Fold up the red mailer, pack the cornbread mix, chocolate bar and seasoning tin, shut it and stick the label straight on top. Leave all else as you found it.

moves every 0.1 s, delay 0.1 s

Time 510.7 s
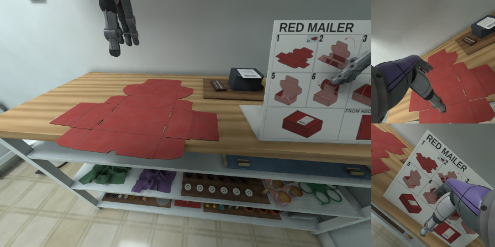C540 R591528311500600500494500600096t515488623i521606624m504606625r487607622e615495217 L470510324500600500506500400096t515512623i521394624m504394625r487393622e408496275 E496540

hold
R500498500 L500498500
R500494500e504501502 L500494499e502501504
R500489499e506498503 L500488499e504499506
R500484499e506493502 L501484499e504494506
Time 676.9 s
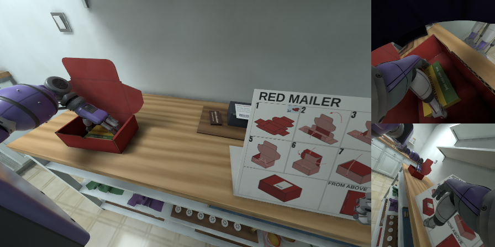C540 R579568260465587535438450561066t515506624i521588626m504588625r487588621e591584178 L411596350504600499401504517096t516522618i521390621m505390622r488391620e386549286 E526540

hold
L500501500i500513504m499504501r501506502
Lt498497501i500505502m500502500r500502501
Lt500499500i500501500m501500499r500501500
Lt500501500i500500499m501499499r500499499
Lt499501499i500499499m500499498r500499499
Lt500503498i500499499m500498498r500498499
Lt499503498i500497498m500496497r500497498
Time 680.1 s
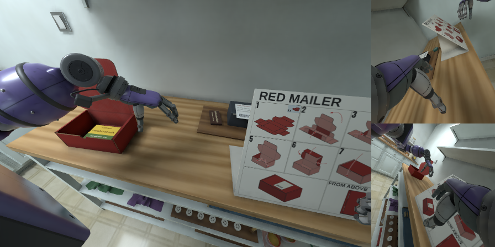C540 R579568260465587535438450561066t515506624i521588626m504588625r487588621e592584178 L478566330519598504404519481096t515512623i521395625m504395625r488394622e386545287 E526540

L525500506t500497501i500502500m500501500r500504500e526535525
L535499509500499500500t500491502i500505501m500502500e537541533
L539499511500498501500t500501500i500501500m500504500e542531534
L545499514500497501500t500498500i500499499m500505500r500504500
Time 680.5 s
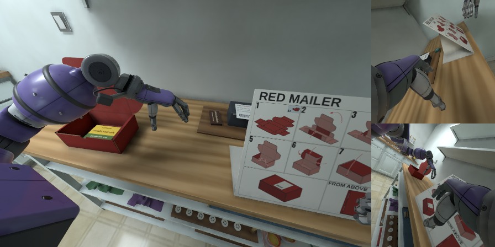C540 R579568260465587535438450561066t515506624i521588626m504588625r487588621e592584178 L488566332519598504404519479093t515507625i521402626m504397625r488398622e396554297 E526540

L549500518500497501500t500498499m500505500
L548501526501501502500t500497500i500496498m500505500r500504500
L544502535501506503500t500497499i500499498m500505500r500504500
L537505543500510504500t500499500i500499499m500501500
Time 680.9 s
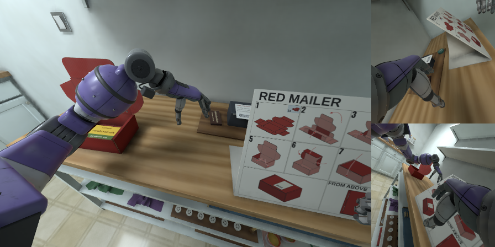C540 R579568260465587535438450561066t515506624i521588626m504588625r487588621e592584178 L508566340516599504404516477084t515503625i521405627m504402625r488401622e418561311 E526540

L531507547500512505500t500493501i500497499m500501500r500503500
L528507550500512505500t500498500i500497499m500502500r500501500
L525507549500512505500t500496500i500504499m500505500r500504500
L521507543501511504500i500509499m500505500r500504500
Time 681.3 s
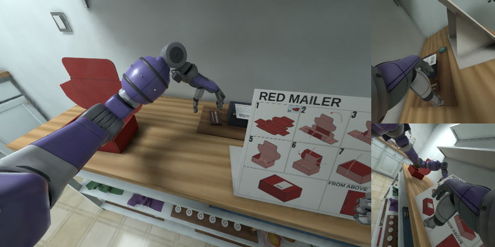C540 R579568260465587535438450561066t515506624i521588626m504588625r487588621e592584178 L522568359509600500401509493080t515499625i521402626m504405625r488405622e442557320 E526540

L518506537501509503500t500499500i500501500m500501500
L512505527501506502500t500492500i500501501m500503500r500503500
L505503514t500499500i500502500m500501500r500501500
Lt500496500i500505500m500502500
